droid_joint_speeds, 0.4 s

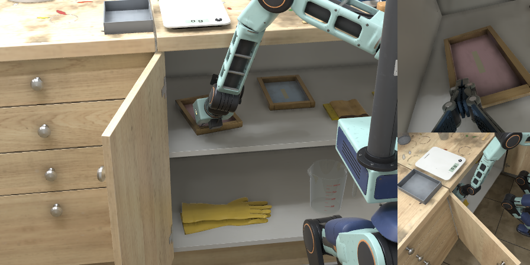R joints -53 66 -3 93 57 -35 159, 562 418 27, 76 13 -64, 17 -98 1, 0. Torso joints 132. Camera -1155 615 966, 87 -10 -49, -12 -99 -2

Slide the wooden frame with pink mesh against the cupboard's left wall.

[-0.08, -0.11, 0.01, 0.01, -0.06, 0.38, -0.21, 1.00, 0.000]
